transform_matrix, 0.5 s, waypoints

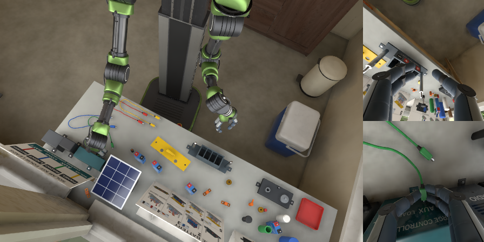R 648 -180 808, 10 16 -98, 15 97 17, 7, tips 0 -12 144, 12 11 146, -12 12 146. L 322 399 941, 21 16 -97, -49 87 3, 34, tips 0 26 146, 12 -25 147, -12 -25 147. Base. Camera 842 241 2175, -36 -5 -93, -33 94 8
right matrix: -0.984 0.149 0.099 0.648 0.163 0.973 0.160 -0.180 -0.073 0.174 -0.982 0.808; gripper: 0.007; thumb: 0.000 -0.012 0.144; index: 0.012 0.011 0.146; middle: -0.012 0.012 0.146
left matrix: -0.845 -0.491 0.211 0.322 -0.467 0.871 0.156 0.399 -0.260 0.033 -0.965 0.941; gripper: 0.034; thumb: 0.000 0.026 0.146; index: 0.012 -0.025 0.147; middle: -0.012 -0.025 0.147
base: 0.000 0.000 0.000

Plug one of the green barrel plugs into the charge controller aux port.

right matrix: -0.984 0.149 0.101 0.654 0.164 0.973 0.160 -0.181 -0.075 0.174 -0.982 0.807; gripper: 0.000; thumb: 0.000 0.007 0.135; index: 0.012 -0.007 0.137; middle: -0.012 -0.008 0.137
left matrix: -0.845 -0.491 0.211 0.322 -0.467 0.871 0.156 0.399 -0.261 0.033 -0.965 0.941
